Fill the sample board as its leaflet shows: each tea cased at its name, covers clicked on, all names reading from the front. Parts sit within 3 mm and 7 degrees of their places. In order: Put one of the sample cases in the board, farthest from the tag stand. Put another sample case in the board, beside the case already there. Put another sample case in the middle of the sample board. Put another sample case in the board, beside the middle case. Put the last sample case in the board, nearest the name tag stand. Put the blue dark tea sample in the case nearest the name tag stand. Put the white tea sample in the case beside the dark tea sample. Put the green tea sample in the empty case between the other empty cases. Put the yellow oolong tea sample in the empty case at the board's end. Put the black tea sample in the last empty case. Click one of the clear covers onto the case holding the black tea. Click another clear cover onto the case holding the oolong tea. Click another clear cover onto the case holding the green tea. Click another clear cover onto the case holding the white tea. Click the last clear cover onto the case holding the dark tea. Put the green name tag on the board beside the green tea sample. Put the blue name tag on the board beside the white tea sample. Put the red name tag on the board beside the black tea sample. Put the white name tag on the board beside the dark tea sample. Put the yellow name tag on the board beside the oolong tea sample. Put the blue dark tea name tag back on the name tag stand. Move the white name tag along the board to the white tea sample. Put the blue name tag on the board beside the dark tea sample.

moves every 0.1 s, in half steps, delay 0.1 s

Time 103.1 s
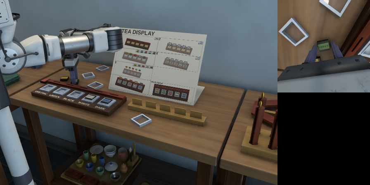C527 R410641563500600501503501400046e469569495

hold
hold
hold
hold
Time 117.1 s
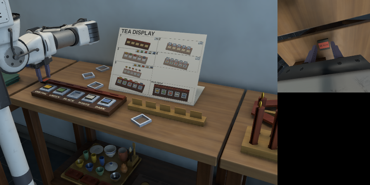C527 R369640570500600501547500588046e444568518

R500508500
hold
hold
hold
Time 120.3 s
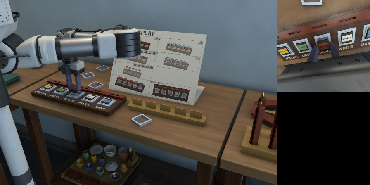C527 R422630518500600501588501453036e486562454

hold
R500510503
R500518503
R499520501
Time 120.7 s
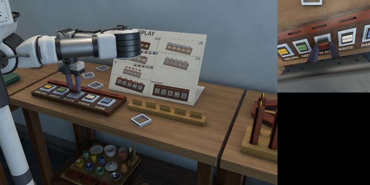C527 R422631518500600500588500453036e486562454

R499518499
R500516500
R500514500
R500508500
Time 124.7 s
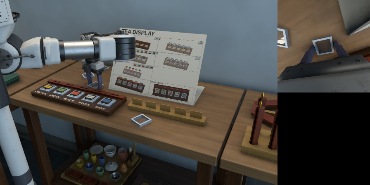C527 R438643550500600501576500435066e481570471

hold
hold
hold
hold
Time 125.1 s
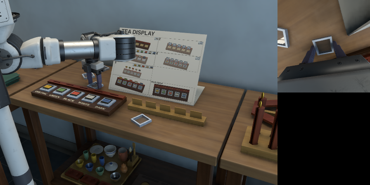C527 R438643550500600500576500435057e481570471

R500498500
R500486500
R500470497
R496448487500494500500
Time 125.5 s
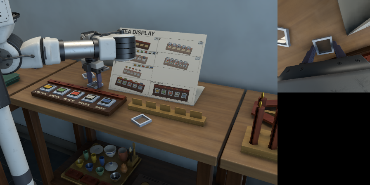C527 R438642550500600501576500435057e482570471

R486432472500490500500
R471438445500486500500e510462470
R458458421499486501500e514468455
R451480408499486501500
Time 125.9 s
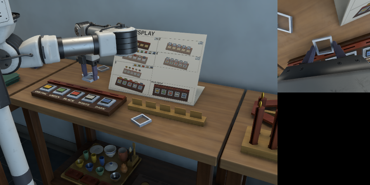C527 R434629542501600501581500441057e483563467

R450496404499486501500
R454508413500486500500
R462516428499488501500e503502472
R475520452497492500500e501506484
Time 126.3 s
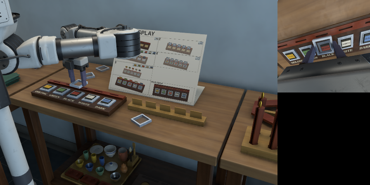C527 R425628525500600501586500449057e486562456

R489520477499494501500e501508490
R494514494e501508496
R499506499
hold
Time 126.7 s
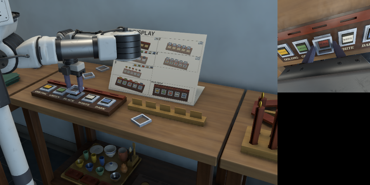C527 R422632518500600500588501453057e486563454

R500498500
hold
hold
R501508501
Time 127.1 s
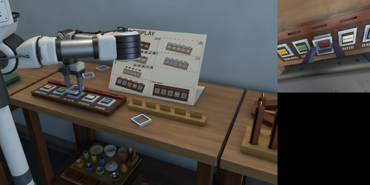C527 R422631518500600500588501453057e486563454

R501516501
R500518500
R500516500
R499512501501500499500
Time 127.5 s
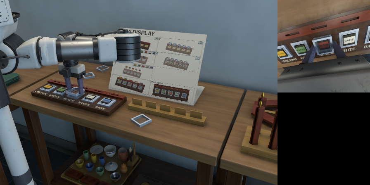C527 R422634518500600500588500453057e486565454

R499510499
R499516499
R500522500
R500522500
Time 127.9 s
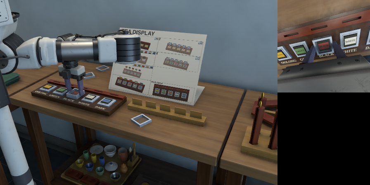C527 R422636518500600501588500453057e486566454

R500518500
R500510500
R500500500
R500496500
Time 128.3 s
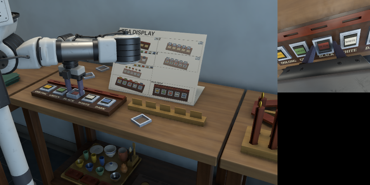C527 R422636518500600501588500453057e486566454

R500492500
hold
hold
hold
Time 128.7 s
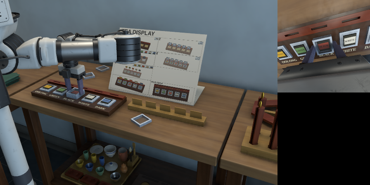C527 R422635518500600501588500453057e486566454

R500504500
R500508500
hold
hold
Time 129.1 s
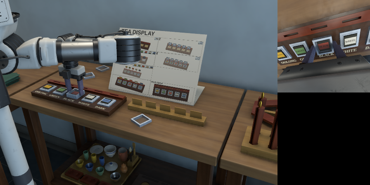C527 R422636518500600501588500453057e486566454

hold
R500500500500500500510
R500500500500500500509
hold
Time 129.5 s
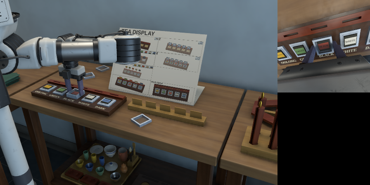C527 R422636518500600501588500453057e486566454

hold
hold
hold
R500492500
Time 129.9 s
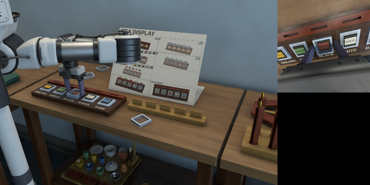C527 R422636518500600501588500453066e486566454

R500478500
R503468517500502500500
R511466548500506500500
R518474578500510500500
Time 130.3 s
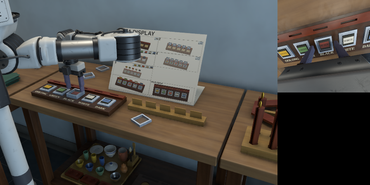C527 R422631521500600501588500452066e486565455

R522484599500512500500e487490564
R523492609500512500500e483490571
R525496610500510500500
R525500610500510500500
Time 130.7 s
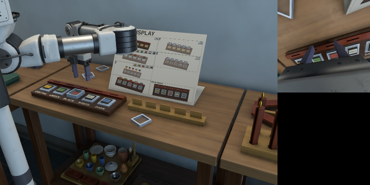C527 R427627542500600500583500445066e483563468

R525500613501512499500
R525500613501512499500e464500575
R525500610501512499500e460500573
R525502610503512500500e457498570
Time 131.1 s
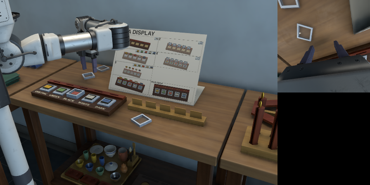C527 R432627566500600500578500438066e476564484

R525504610503512500500
R526506612501512499500
R526512612501512499500
R524524601501510499500e425512575
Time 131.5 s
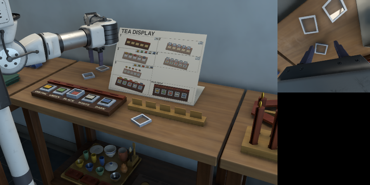C527 R437628590500600500573500431066e465565500

R519536582501510499500e426516565
R512538555501508499500e442520546
R507534527501506499500e469516522
R504522510503504497500
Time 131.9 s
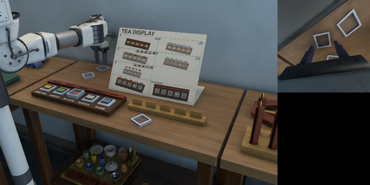C527 R440635605499600500568500426066e450568514

hold
hold
hold
R501516501
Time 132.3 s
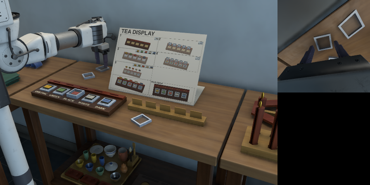C527 R440636605500600501567500426066e449569515

R501530501
R500532500
R500524500
R501512501
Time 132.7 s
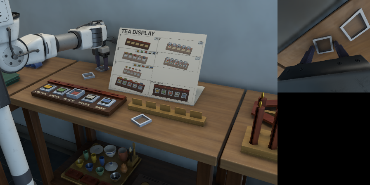C527 R440641606500600501567500426066e448572515

hold
hold
hold
R500500500500500500479
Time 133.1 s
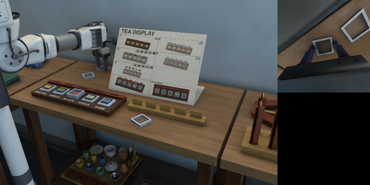C527 R441643606500600501567500426066e447573515

hold
hold
hold
hold
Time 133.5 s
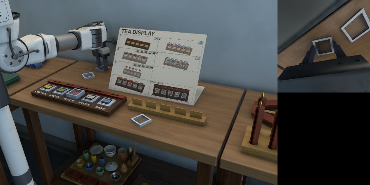C527 R441643606500600501567500426057e447573515

hold
R500492500
R500480500
R496462493500498500500
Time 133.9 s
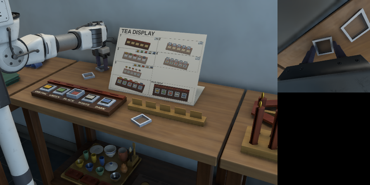C527 R441642606500600501567500426057e447572515

R487444484500494500500
R473438467500492500500
R455448446499490501500e548472463
R442466430499490501500e550474459
